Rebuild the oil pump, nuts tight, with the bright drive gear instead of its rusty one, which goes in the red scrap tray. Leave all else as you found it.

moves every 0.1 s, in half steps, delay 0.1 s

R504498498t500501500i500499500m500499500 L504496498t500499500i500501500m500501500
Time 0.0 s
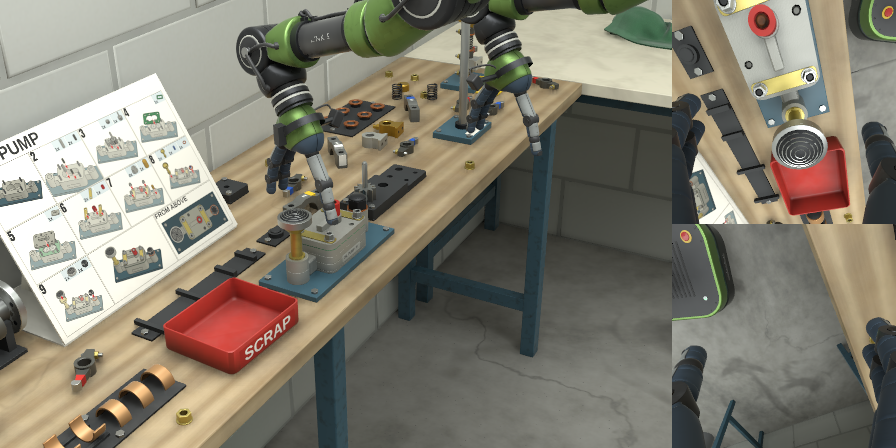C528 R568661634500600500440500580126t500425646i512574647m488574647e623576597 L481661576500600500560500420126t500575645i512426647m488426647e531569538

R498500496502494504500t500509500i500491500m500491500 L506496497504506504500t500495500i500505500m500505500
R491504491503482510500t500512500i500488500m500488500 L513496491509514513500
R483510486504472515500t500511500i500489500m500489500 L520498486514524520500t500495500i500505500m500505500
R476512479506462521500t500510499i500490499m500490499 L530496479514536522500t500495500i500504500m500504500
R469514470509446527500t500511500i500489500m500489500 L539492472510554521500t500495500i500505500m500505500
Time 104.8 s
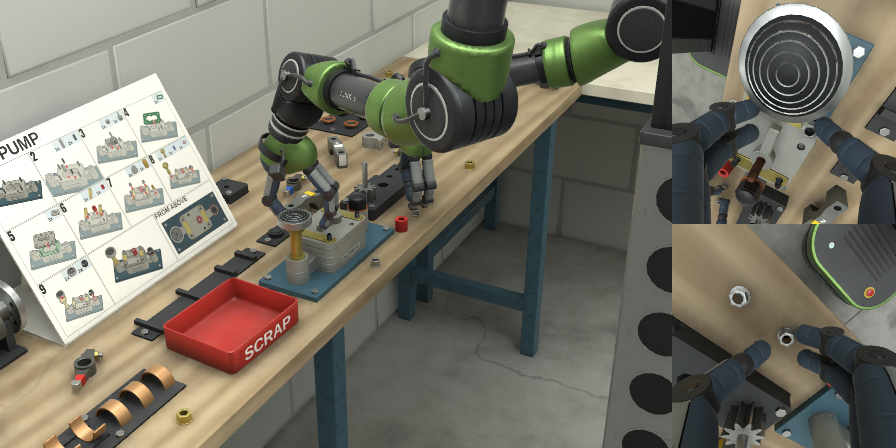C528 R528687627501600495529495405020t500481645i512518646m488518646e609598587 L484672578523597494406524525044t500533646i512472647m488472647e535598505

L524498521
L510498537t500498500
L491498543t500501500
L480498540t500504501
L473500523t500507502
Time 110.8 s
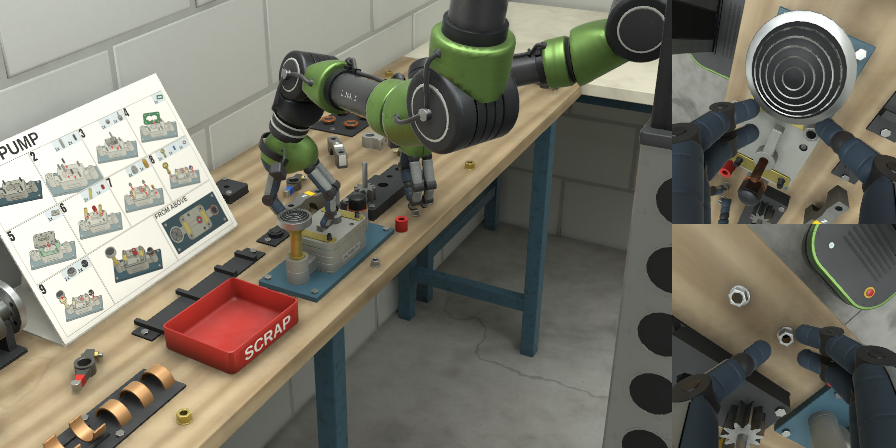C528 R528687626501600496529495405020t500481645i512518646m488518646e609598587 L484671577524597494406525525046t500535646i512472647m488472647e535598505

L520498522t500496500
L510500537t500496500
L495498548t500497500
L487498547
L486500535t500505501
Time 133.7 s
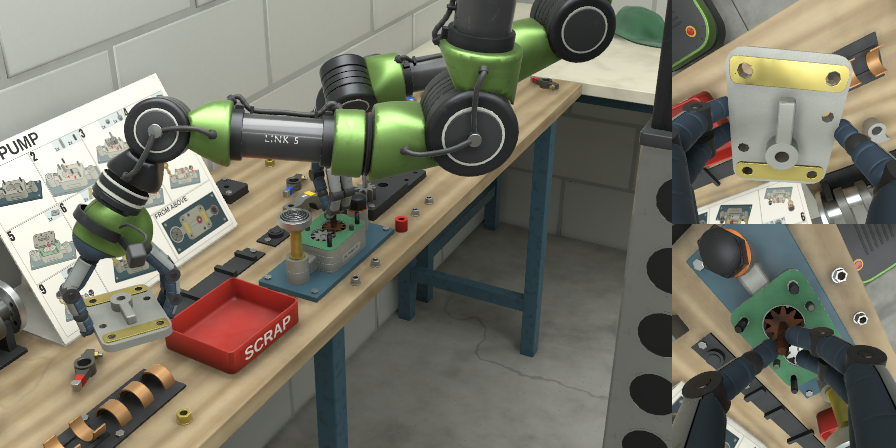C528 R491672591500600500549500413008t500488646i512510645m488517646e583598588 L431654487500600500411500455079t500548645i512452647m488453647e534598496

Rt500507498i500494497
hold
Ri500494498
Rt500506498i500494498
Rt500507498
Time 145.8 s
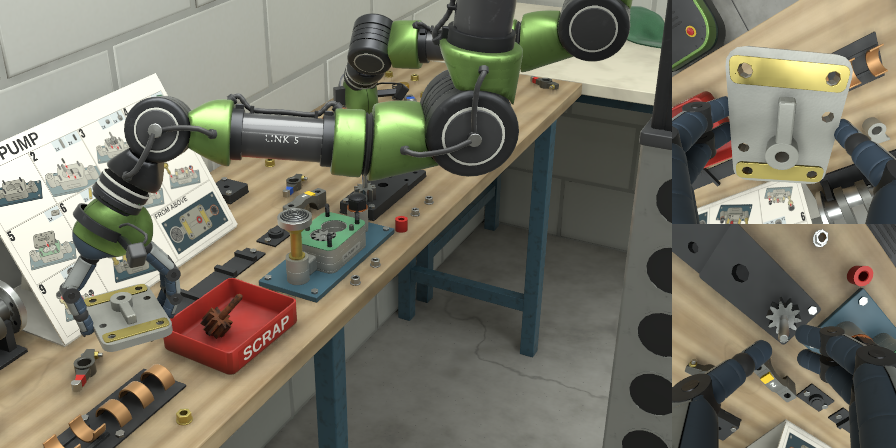C528 R505669632500600500530500404019t500482645i512517646m488518646e592598592 L431654487500600500411500455079t500548645i512452647m488453647e534598496

R502522500
Rt500498501
R502504500
hold
hold
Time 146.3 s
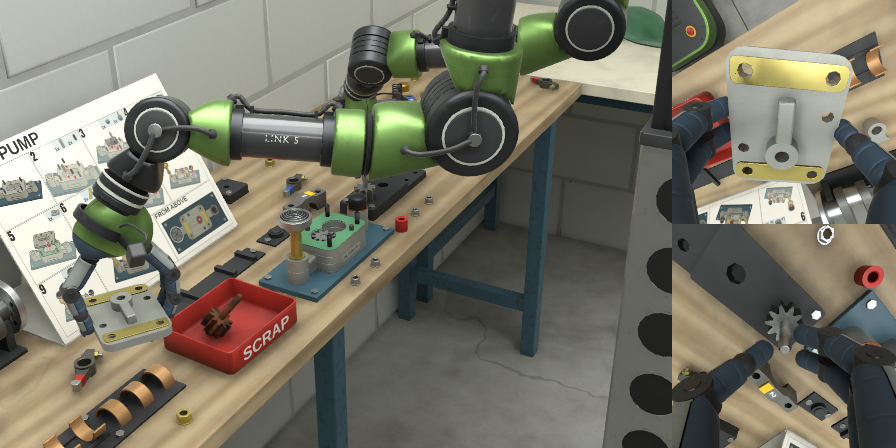C528 R505673632500600500530500404017t500482645i512516646m488516646e591598592 L431654487500600500411500455079t500548645i512452647m488453647e534598496

Rt500503501i500497500
Ri500495499
hold
Rt500504500i500495498
Rt500505500i500495499
Rt500505500i500495499
hold
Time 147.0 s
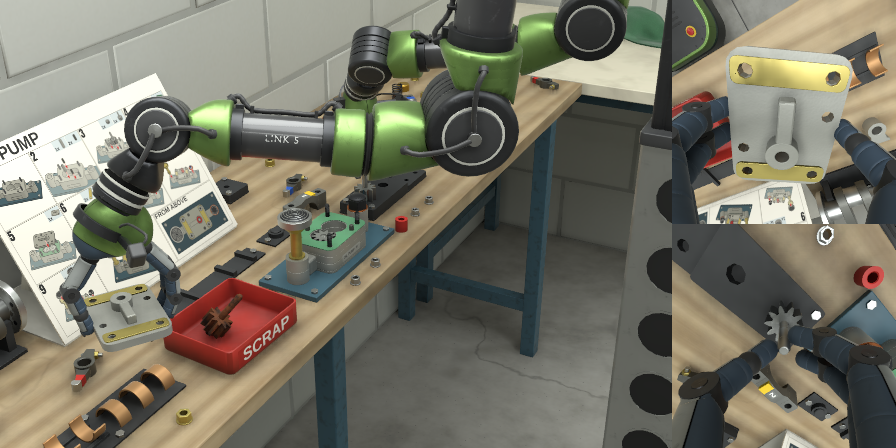C528 R505673632500600500530500404009t500488646i512511645m488516646e592598592 L431654487500600500411500455079t500548645i512452647m488453647e534598496

Rt500504499i500495499
Rt500506498i500494498
Rt500507497
Rt500508496i500494497
hold
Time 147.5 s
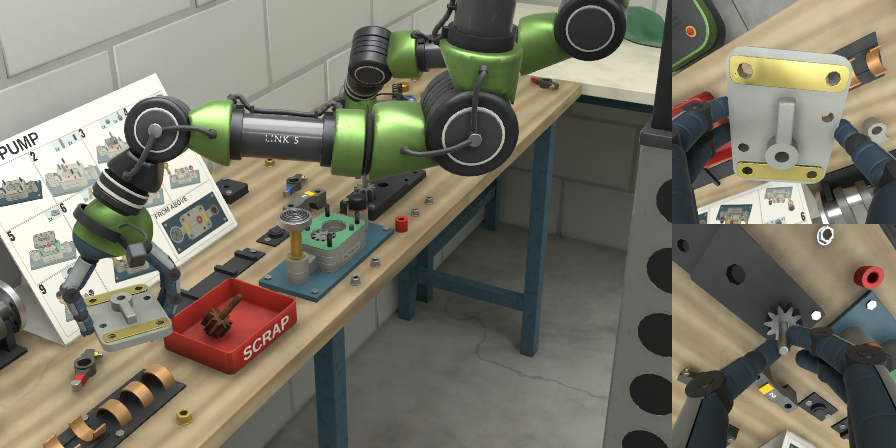C528 R505673632500600500530500404006t500491646i512510646m488516646e592598592 L431654487500600500411500455079t500548645i512452647m488453647e534598496

hold
hold
R504492500
R504484500
R502472500
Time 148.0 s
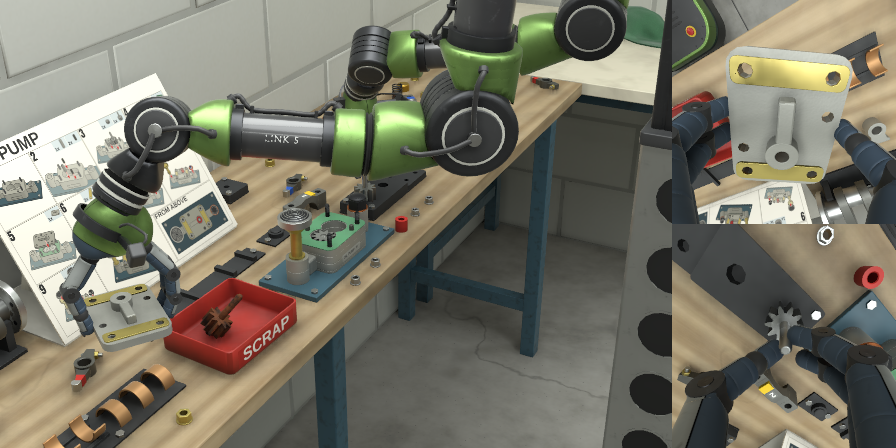C528 R505672632500600500530500404005t500492645i512511645m488516646e592598592 L431654487500600500411500455079t500548645i512452647m488453647e534598496

R502466500
R502472500
R502480500
hold
R502494500
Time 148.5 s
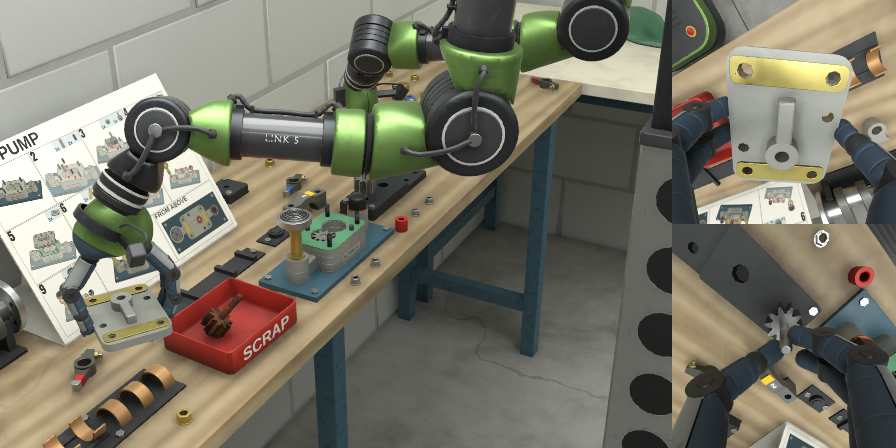C528 R505668632500600500530500404005t500492645i512511645m488516646e593599592 L431654487500600500411500455079t500548645i512452647m488453647e534598496

hold
hold
R501476494
R498452486
R488430462
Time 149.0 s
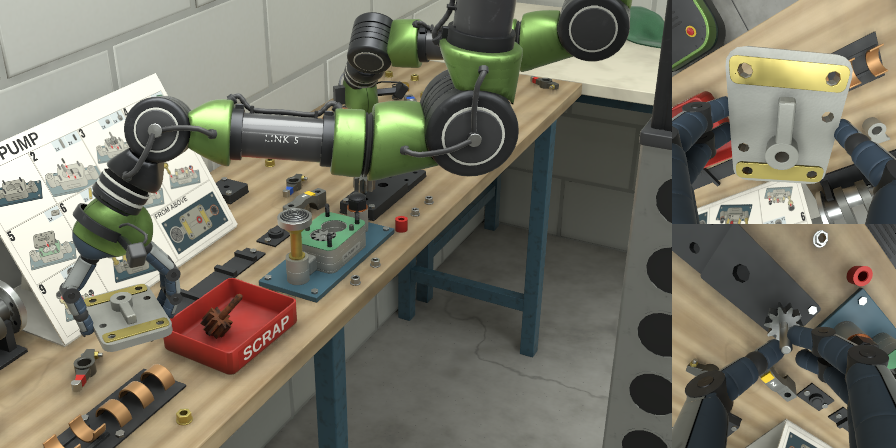C528 R504665631500600500530500404005t500492645i512511645m488516646e593599592 L431654487500600500411500455079t500548645i512452647m488453647e534598496

R481422438498498498500
R472430410
R466444392496496498500
R461464381496496498500
R459482375496496498500
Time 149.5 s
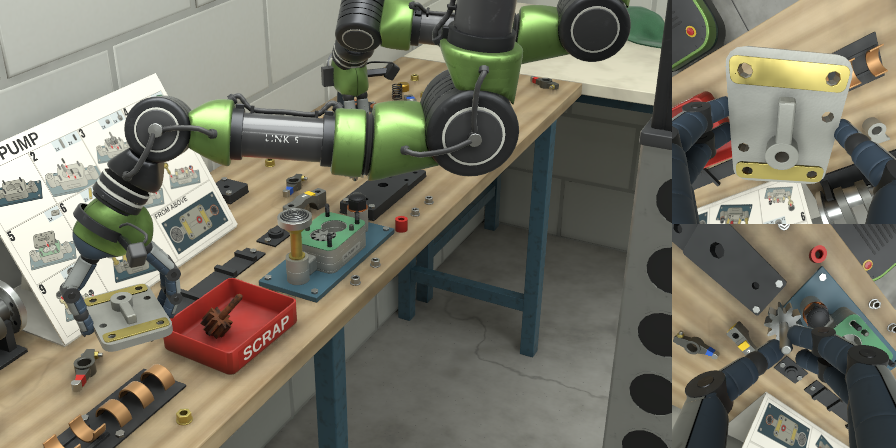C528 R499653615501600499531499405005t500492645i512511645m488516646e590598591 L431654487500600500411500455079t500548645i512452647m488453647e534598496

R459502375496496498500
R461518381496496498500
R470536404496496498500
R479546433
R490550463
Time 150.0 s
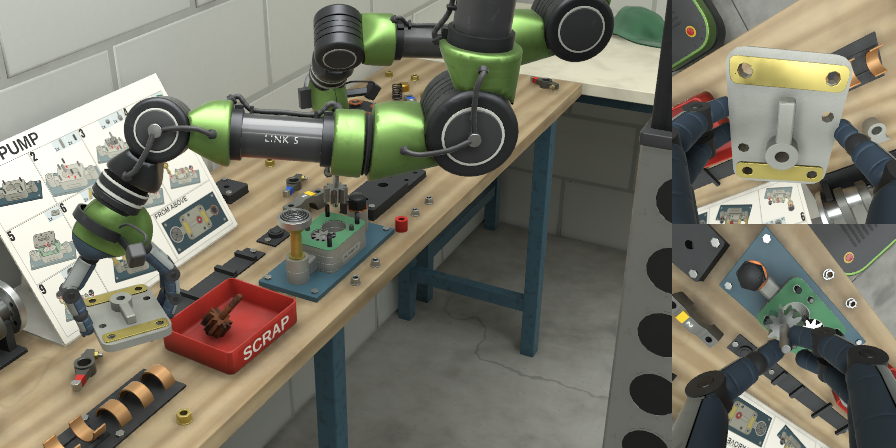C528 R491657594503600498533497406005t500492645i512511645m488516646e582597589 L431654487500600500411500455079t500548645i512452647m488453647e534598496

R498546484
R501530494
R502516498
hold
hold
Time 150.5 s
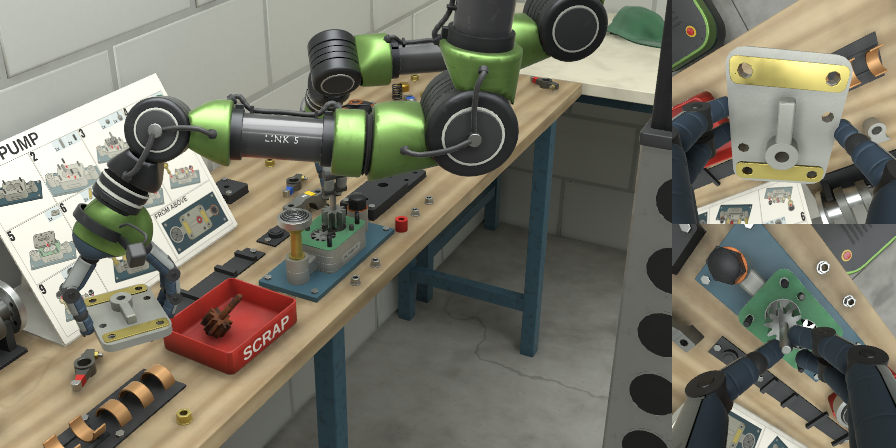C528 R491664592503600497534496406005t500492645i512511645m488516646e581597588 L431654487500600500411500455079t500548645i512452647m488453647e534598496

hold
hold
R504502502
R504508502500500498500
R504514502
